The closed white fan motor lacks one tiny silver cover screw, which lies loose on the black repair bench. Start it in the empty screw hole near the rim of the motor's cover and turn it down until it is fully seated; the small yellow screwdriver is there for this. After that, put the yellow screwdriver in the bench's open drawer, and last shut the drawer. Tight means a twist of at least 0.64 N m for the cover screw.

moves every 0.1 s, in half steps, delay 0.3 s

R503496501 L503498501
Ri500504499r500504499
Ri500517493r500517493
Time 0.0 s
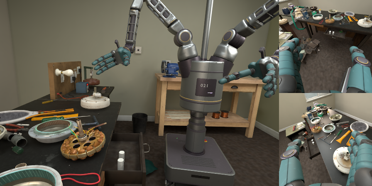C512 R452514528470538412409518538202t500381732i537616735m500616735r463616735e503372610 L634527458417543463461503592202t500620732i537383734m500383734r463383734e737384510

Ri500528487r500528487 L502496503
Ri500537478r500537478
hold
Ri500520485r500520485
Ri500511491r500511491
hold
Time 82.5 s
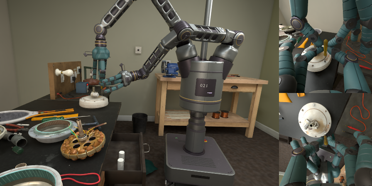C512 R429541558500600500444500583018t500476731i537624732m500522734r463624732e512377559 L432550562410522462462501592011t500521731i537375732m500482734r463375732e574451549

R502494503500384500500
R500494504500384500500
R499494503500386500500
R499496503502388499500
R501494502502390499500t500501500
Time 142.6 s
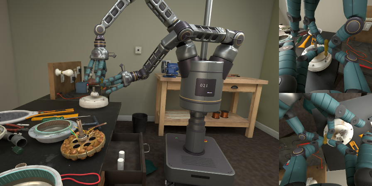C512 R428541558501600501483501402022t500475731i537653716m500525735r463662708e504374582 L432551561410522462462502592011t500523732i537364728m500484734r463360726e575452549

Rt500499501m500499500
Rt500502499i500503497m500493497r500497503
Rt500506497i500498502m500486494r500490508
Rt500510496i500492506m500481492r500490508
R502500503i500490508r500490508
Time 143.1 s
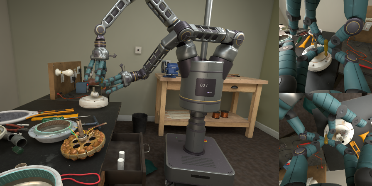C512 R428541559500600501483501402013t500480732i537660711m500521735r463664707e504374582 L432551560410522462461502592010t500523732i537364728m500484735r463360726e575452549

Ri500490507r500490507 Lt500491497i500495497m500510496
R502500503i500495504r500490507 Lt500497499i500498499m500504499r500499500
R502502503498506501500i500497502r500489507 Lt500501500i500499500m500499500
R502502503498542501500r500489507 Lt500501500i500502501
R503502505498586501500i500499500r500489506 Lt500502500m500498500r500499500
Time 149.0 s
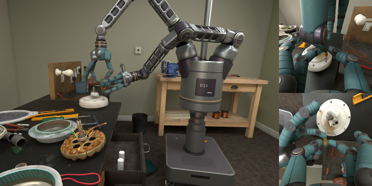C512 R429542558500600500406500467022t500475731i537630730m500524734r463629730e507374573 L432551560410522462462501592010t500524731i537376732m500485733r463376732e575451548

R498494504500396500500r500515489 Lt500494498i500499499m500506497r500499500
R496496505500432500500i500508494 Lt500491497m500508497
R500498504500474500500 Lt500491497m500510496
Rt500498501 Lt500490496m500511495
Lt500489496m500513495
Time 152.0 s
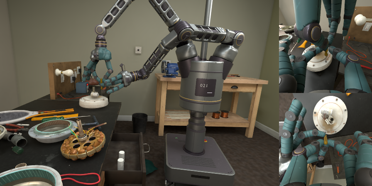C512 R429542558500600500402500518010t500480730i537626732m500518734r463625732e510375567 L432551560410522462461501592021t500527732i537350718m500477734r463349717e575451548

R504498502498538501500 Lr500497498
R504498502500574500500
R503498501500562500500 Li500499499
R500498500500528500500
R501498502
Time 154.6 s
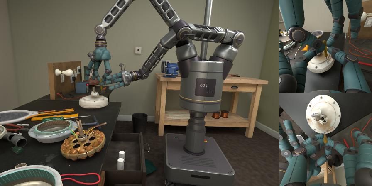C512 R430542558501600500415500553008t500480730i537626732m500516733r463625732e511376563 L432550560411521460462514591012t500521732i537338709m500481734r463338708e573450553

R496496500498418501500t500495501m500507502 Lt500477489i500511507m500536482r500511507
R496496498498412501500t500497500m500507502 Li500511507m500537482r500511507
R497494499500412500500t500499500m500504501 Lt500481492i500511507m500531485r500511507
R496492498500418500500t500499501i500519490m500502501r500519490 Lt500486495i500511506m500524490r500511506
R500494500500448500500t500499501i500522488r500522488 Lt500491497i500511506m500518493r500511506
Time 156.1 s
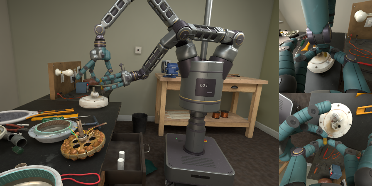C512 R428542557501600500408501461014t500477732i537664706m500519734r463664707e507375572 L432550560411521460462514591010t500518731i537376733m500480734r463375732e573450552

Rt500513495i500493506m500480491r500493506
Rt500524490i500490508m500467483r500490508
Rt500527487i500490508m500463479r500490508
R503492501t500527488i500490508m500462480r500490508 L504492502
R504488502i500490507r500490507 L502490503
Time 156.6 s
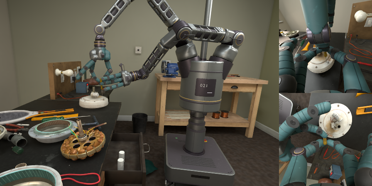C512 R428542557501600500408501461009t500479731i537657712m500516734r463657713e507375572 L432550560411521460462514591010t500518731i537376733m500480734r463375732e573450552

R505488504500496504500i500489507r500489507 L501490506500494504500
R506490506503490510500i500489507r500489507 L503494510502490508500
R509494507504488511500i500489507r500489507 L503496512503488510500t500487495i500499499m500522490
R508494505504488511500i500489506r500489506 L503496510503488512500t500484494m500527488
R506496503i500489506r500489506 L502498508t500482492m500530486
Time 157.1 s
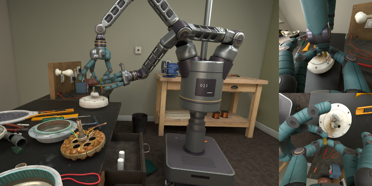C512 R428541558497600501409498459008t500479731i537643722m500516734r463643722e509373573 L432549561412519457459512590010t500518731i537376733m500480734r463375732e573451554

Ri500489506r500490505 Lt500480491m500534483
Ri500491505r500491504 Li500501500r500501500
L503496501500500500500t500485494i500505502m500527488r500505502
Lt500491496i500506503m500519492r500506502
Li500502501r500503501
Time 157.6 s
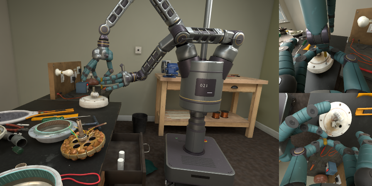C512 R429540558492600503411494454008t500479731i537626732m500516734r463626731e511371573 L432549562413515452453508588009t500517731i537376732m500480734r463376732e571456558

Li500499500r500499500
hold
R503498501 L501498502i500497499r500497499
R501500502 L501500502
R501502502 L504502502
R503502501 L504502502
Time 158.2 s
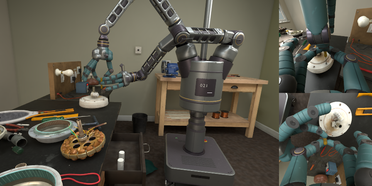C512 R429541558492600503411495454008t500479731i537625732m500516734r463624732e511371572 L432549562414515452453508588010t500518731i537378733m500480734r463377733e571456558

R503500501 L504502502
R504500502 Lt500489496i500499499m500521491r500499499
Lt500486495m500525489
Lt500484493m500529486
Lt500481492i500499500m500533484
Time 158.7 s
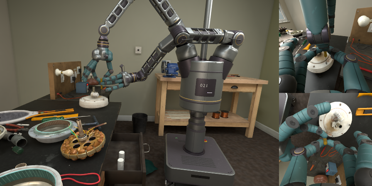C512 R429541558493600503412495454008t500479731i537625732m500516734r463624732e511371572 L432550562413515452453508588010t500518731i537377733m500480734r463377733e571457558

Lt500477489m500538480
R503498501 L503498501t500476489m500540479
R503494501 L501496502
R501494502500494500500 L501494502500496500500
R501494502500488500500 L500494504500490500500
R501496502 L500496504
L502496503500496500500
R502498499 L503498501t500478490i500501500m500538480r500501500
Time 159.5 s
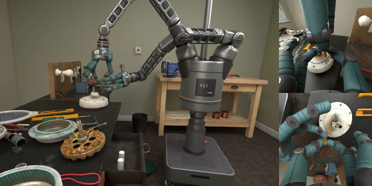C512 R428541558493600502414495449008t500479731i537625732m500516734r463624732e510371573 L431550562416515449449508586009t500517731i537376732m500480734r463376732e571457560

R503500501 L503500501t500483493i500504502m500531485r500504502
Lt500488496i500508503m500524490r500508503
Lt500492497i500505502m500519492r500504502
Li500500499r500500501
Lt500491496i500496498r500496499
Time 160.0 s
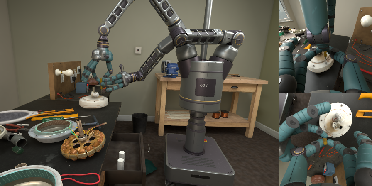C512 R428542558493600502414495449008t500479731i537625732m500516734r463624732e510372573 L431550562416515448449508585009t500518731i537379734m500480734r463379733e571459561

Lt500489496i500495498m500521491r500496498
Lt500486495m500525489
R503498501498506501500 L503498501500506500500t500482492i500497499m500531485r500498499
R503498501498520501500 L503498498500522500500t500480491m500535483r500498499
R503500501500534500500 L506498494500534500500t500478489m500538480
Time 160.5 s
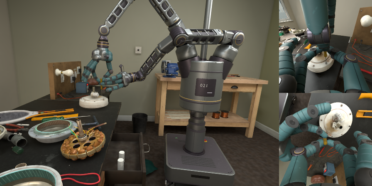C512 R428542558493600502414495450008t500479731i537625732m500516734r463624732e510372573 L431550562416515448449508586009t500518731i537377733m500480734r463377733e571458561

R502500496500538500500 L507498489500540500500t500477489m500540479
R502500499501538502500 L507498491500540500500e524476437
R501500502501538502500 L506498494500540500500
R501500502500532500500e498518469 L504500495499532498500
L505500497499518498500
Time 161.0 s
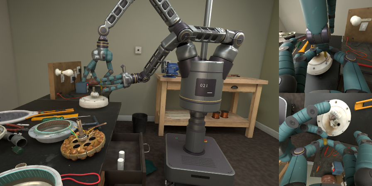C512 R428542558493600504404495474008t500480731i537625732m500516734r463624732e511373569 L432550561405514472473508596009t500517731i537376732m500480734r463376732e575452547

hold
L503500505
R501498502
R501498502501508502500 L503500501500506500500
R500500500501518502500 L503500498500518500500
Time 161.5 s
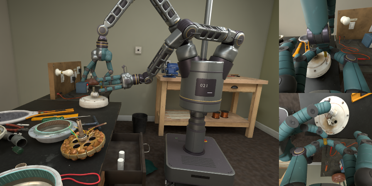C512 R429542558494600505401495487008t500480731i537625732m500516734r463624732e511374565 L432550561402515486487508599009t500518731i537376732m500481733r463376732e578449540

R502498499498526501500 L504500495500528500500
R502498499498530501500 L506500494500530500500
R502500499500524500500 L505500497499526498500
R502498499501514502500
hold
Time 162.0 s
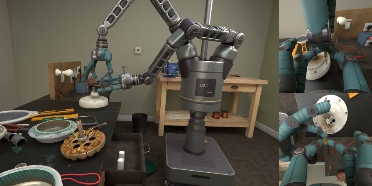C512 R429542558495600506400495503008t500480731i537625732m500516734r463624732e512374563 L432550560401514500502508600009t500518731i537376732m500481733r463376732e582450533

R500498500
hold
R499498498500506500500 L503500505498508501500
R499498498500516500500 L504500502498520501500
R499498498498524501500 L503500498500528500500
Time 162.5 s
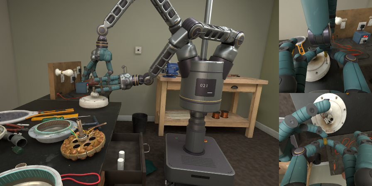C512 R429542558495600507401494509007t500480731i537625732m500516734r463624732e512375562 L432550560401515506507508599009t500519732i537376732m500482733r463376732e584449531

R500498496498528501500e494512490 L503500498500532500500t500474487m500538481e515522475
R500498496498524501500e495518480 L504500500499528498500
R498498497501514502500 Lm500536482
L506500506
hold
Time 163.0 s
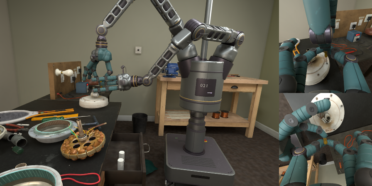C512 R429542559497600507404495528006t500481731i537625732m500515733r463624732e512376560 L432550559405515526528507596010t500520732i537376732m500482732r463376732e587452525

hold
R498498497498502501500t500514494m500478490
Rt500501499m500498499
Rt500499500m500501500
Rt500499500m500501500
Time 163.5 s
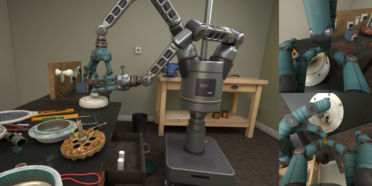C512 R429542559497600507404495529006t500481731i537625732m500515734r463624732e513377558 L432550559405515527528507596009t500520732i537376732m500482732r463376732e588452524

Rt500498500m500501500
Rt500498500m500502500
Rt500495500i500515492m500506500r500515493
Rt500494500i500522488m500507500r500527485
Rt500494500i500527483r500526485
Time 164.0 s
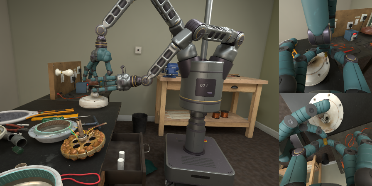C512 R429543558497600507405495530014t500477731i537625732m500519734r463624732e513377558 L432550559405515527528508596009t500520732i537376732m500482732r463376732e588452524

Rt500498501i500521486m500502501r500523484
Ri500518487r500515488 Lt500473486m500535483
Ri500512491r500511491
R502496503496500498500t500501500i500507494r500506495
R500496507490500494500
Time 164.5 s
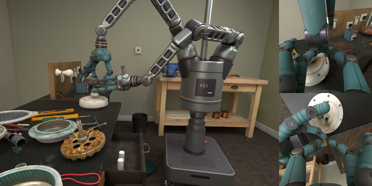C512 R428543558496600507405494530025t500471732i537657713m500525735r463657712e513377558 L432550559405515527529508596009t500520732i537376732m500482732r463376732e588452524

R499496510486500492500r500502499
hold
Ri500501499
R503494498498500501500
hold
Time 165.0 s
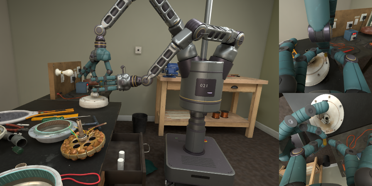C512 R428543559501600501405500530024t500472732i537663707m500525735r463664706e509377564 L432550559405515527528508596009t500519732i537376732m500482732r463376732e588452524

hold
R500496500t500505500m500494500
R501496497
Rt500505500m500494499
Rt500499500m500494500
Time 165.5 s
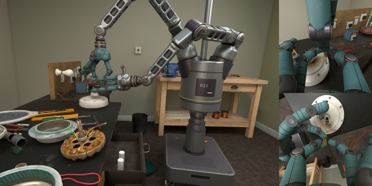C512 R428542559500600500405500530023t500473732i537664707m500524735r463664707e509377564 L432550560405515527529508595009t500519732i537376732m500482732r463376732e587452524

Rt500499500m500494500
Rt500501500m500499500
Rt500512496i500496504m500486494r500497502
Rt500523491i500490508m500472485r500493506 Lt500472486m500535484
R503498501500502500500t500529487i500490508m500461478r500490508 L501500502500504500500
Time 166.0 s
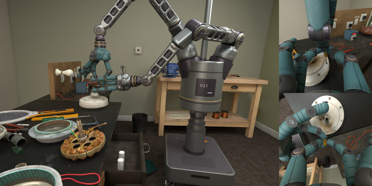C512 R428542558500600500405500530014t500474732i537664707m500517735r463664707e509377564 L432550559405515527529508596009t500519732i537376732m500482732r463376732e588452524

R501496502500514500500i500490508r500490508 L502500499500514500500
R503494501500526500500t500527488i500490507m500461479r500490508 L501500497500526500500
R503494501498532501500i500490507r500490507 L500500493500532500500
R503494501500530500500i500489507r500489507 L501500495500532500500
R501494502500520500500i500489507r500489507 L503500501497522499500
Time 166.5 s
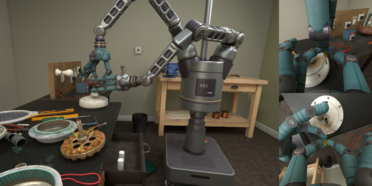C512 R428543558500600500408500539009t500478731i537651717m500516734r463652716e509377563 L432550559408514536537508593009t500519732i537376732m500482732r463376732e588454524

R501494502i500489506r500489507
Ri500489506m500461479r500489506
R503494501i500489506r500490506 Lm500534485
R502494499500502500500i500490505r500492504 L502500503500502500500
R502496499500514500500r500493503 L500500500500514500500
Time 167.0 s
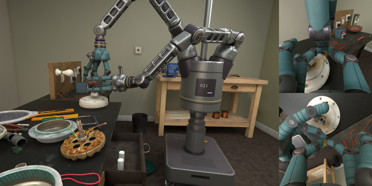C512 R428543558500600500415500552009t500479731i537635727m500516734r463636727e510377561 L432550559414515550551508586008t500519732i537376732m500482732r463376732e586458526

R503496501500526500500r500496501 L499500498500526500500
R503496501500526500500r500496501 L499500498500528500500
R504496502500522500500 L500502500500522500500
R502496503500520500500 L500502500498518501500m500532486
R502496503500516500500 L502500503498514501500
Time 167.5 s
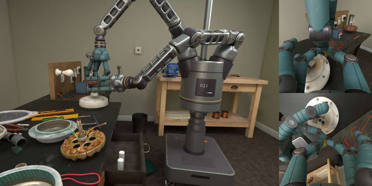C512 R428543558500600500422500563008t500479731i537625732m500516734r463626731e510378560 L431550558422515561562507578008t500520732i537376732m500483732r463376732e584468531

R501496502500510500500 L504500507498508501500
R503496501 Lt500470485m500531487
hold
hold
R503496501500514500500
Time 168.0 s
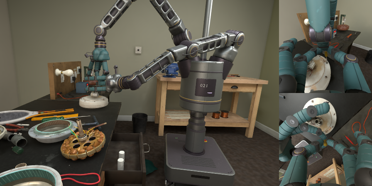C512 R428543558500600500429500570008t500479731i537625732m500516734r463624732e511378559 L431550558429515569570508571008t500520732i537376732m500483731r463376732e583482537

R503496501500526500500
R503496501500528500500
R504496502500526500500
hold
hold
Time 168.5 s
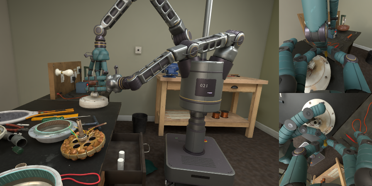C512 R428543558500600500439500579008t500479731i537625732m500516734r463624732e511379557 L431550558429515568570508571008t500520732i537376732m500483731r463376732e583481537

R505496501500502500500 Lm500530488
hold
L505500504500500500500
R504496502500492500500 L503500505500494500500
R504496502500482500500 L505500504498488501500
R504496502500474500500 L506498506498484501500
R505496504500470500500 L506498506499482498500t500469484m500530488
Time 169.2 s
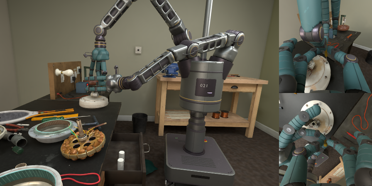C512 R428543558500600500443500582008t500480731i537625732m500516734r463624732e512379556 L431550558428514568570508571008t500520732i537376732m500483731r463376732e583479536

R504496502500466500500 L504498507499480498500
R504496502500466500500 L506498506499482498500
R504496502500470500500i500499500m500460478 L505500504499488498500e510488485
R504496502500482500500 L504500502499496498500
Rt500520491i500497501m500466482r500498501
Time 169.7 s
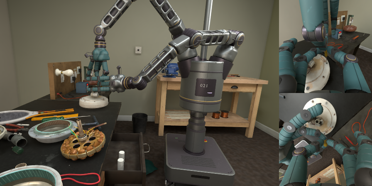C512 R428543558500600500422500563008t500480731i537625732m500516734r463624732e510378560 L432550559416514553554508584008t500520732i537376732m500483732r463376732e585461528

Rt500520492i500499501m500467484
Rt500522490m500463481r500499501
R502496503500496500500t500523490 L502500503500498500500t500472485m500527490
R502496503500480500500t500519492m500469484 L502498503500484500500t500476488i500501500m500520494r500501501
R505498504500464500500t500516493m500473487 L502498508500468500500t500478489m500515496
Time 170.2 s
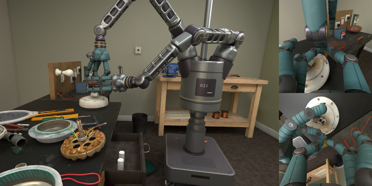C512 R428543558500600500418500557008t500479731i537623733m500516734r463623733e510377561 L432550559415515551552508585008t500520732i537376732m500483732r463376732e587460526

R505498504499458498500t500514495i500500499m500476489 L503498510500462500500t500480490m500513497
R504498507500458500500t500512495i500501499m500478490r500501499 L503498510500464500500t500482492m500512497
R504498507500460500500t500511496m500480491 L500498507500464500500t500484493i500499500m500511497
R502498508500460500500t500510496m500481492 L498498508500464500500t500485493m500511497r500499499
R502498508500458500500m500482492 L498498508500462500500t500486494m500510497
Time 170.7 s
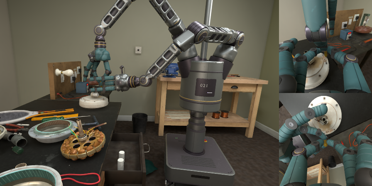C512 R428543558500600500405500533009t500479731i537623733m500516734r463623733e509377564 L432550560405514528529508595009t500520732i537377732m500482733r463377733e591456520

R501498506500462500500t500509497 L497498506500464500500t500487494
R503498505500468500500 L498498504500470500500
R503498505500480500500m500482493 L497498499500480500500
Lt500489495
hold
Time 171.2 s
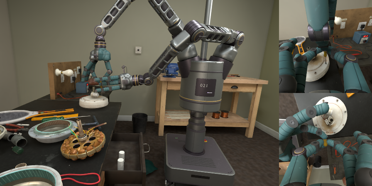C512 R428543559500600500400500499010t500479731i537624732m500517734r463624732e508376568 L432550561401515498499508600010t500518731i537376732m500480734r463376732e585454529

R505498504t500509497 L499498494
Ri500501500m500481492r500501500 Li500499500m500513495
R503500505t500517493i500505498m500470485r500505498 L500500496t500481492i500495498m500525490r500496498
R503504505t500525488i500504498m500459477r500504499 L500502496t500474487i500496498m500536482
R503504505500506500500i500501499m500459477r500501500 L499502494500506500500t500473487i500499499m500537482r500498500
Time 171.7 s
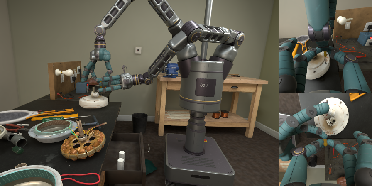C512 R428543558500600500400500496010t500479732i537625732m500517735r463625732e508376569 L432550561401515494495508600010t500518730i537375732m500480734r463376732e584454530

R503502505500518500500i500498501m500459478r500498501 L499502491500518500500i500502501r500501501
R505502504502528499500r500497501 L500500488500528500500i500503501r500503501
R504502502502530499500i500498501r500497501 L501500486502532499500r500503501
R505502504500522500500 L502502487501524497500i500502501
R505502504500510500500 L502502492499512498500
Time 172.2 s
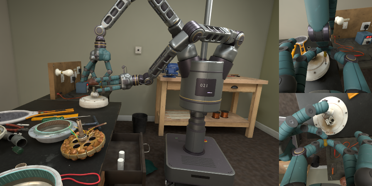C512 R428543559500600500401500511008t500480731i537626732m500517734r463626732e508376567 L431550561401514508509508599008t500517730i537375732m500481734r463375732e587455526

hold
R503502505 L501502497
hold
L499502498
R503500505 L498502501
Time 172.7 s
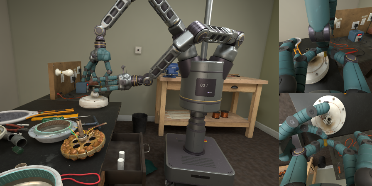C512 R428543559500600500402500518008t500480731i537624732m500517734r463625732e508377566 L432550561402515516518508598008t500518730i537376732m500481734r463375732e590456521

L498500501
R503498505 L498498501
L498498501
hold
hold
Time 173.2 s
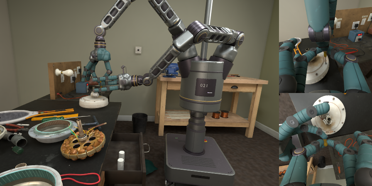C512 R428543559500600500402500518008t500480731i537624732m500517734r463625732e508377566 L431550561402515516517508598008t500517730i537376732m500481734r463375732e590456521

R503498505 L499498503
L497498506
R503498505
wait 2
R505496501
R506496499 L498496504
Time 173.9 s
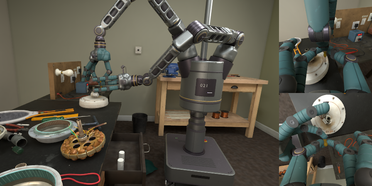C512 R427543559500600500402500518009t500480731i537624732m500517734r463625732e508377567 L431550561402515516517508598008t500517730i537376732m500481734r463375732e589456522

hold
hold
Lt500475488m500538482
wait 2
R506496499
R507496496500502500500 L498496504501502502500
R507498496500512500500 L497496502501512502500
R506498499500522500500 L495498499501524502500
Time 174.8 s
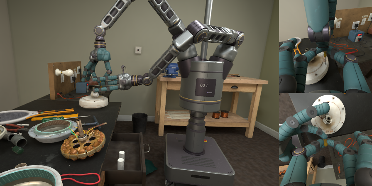C512 R427543559500600500402500518009t500480731i537624732m500517734r463625732e508376566 L431550561402515516517508598008t500517730i537376732m500481734r463375732e589456522

R507500496499530498500 L495498496500532500500e498522501
R507500496499534498500 L496498493500536500500e484510524
R506500499500536500500 L494498494498538501500e474518539
R506500499500534500500 L494498497498534501500
R506500499500530500500 L495498499497528499500
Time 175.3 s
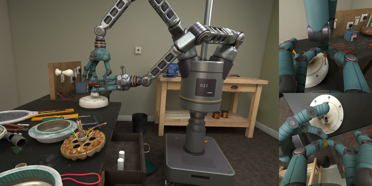C512 R428543559500600500408500538008t500480731i537624732m500517734r463625732e509377564 L431550561408514535537507593008t500517730i537376732m500481734r463376732e590458520

R506500499499524498500 L494498501497524499500
R506500499499522498500 L494498501498522501500
R506500499500522500500 L493500500498520501500
R507500496500522500500 L494500501498520501500
R507500496500514500500 L496500505498512501500
